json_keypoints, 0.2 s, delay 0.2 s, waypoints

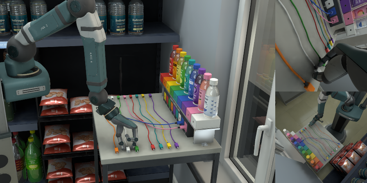R 364 -352 16, -16 -39 -91, 95 -31 -3, 10, tips 16 29 125, 15 64 125, 6 44 74. Base. Camera -174 -1384 752, 45 80 -39, 87 -48 1
{"arm": {"points": [382.7, -305.5, 124.4, 349.5, -347.6, 16.0, 378.2, -356.9, 15.0], "thumb": [15.5, 28.8, 124.5], "index": [15.5, 64.4, 125.2], "middle": [6.4, 43.6, 74.0]}, "base": [0.0, 0.0, 0.000]}

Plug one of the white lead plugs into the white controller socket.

{"arm": {"points": [382.6, -305.2, 123.7, 351.2, -347.9, 15.2, 376.4, -356.1, 14.3], "thumb": [15.5, 33.8, 124.5], "index": [15.4, 60.4, 125.2], "middle": [6.3, 43.7, 73.8]}, "base": [0.0, 0.0, -0.001]}
